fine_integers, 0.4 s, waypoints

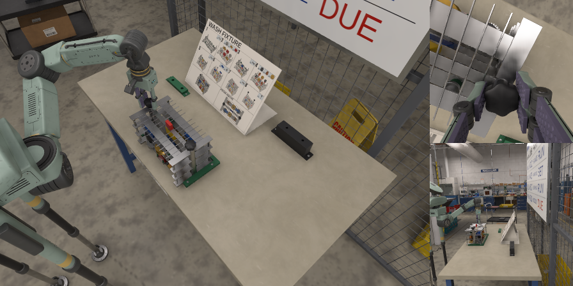R 620 65 177, -1 0 -100, -40 92 0, 34. Base. Camera 327 -658 958, 37 45 -81, 77 -64 0
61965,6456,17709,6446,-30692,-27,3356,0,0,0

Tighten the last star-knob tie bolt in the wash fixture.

62230,6414,17701,-8125,-30344,16,2470,25,-14,-2
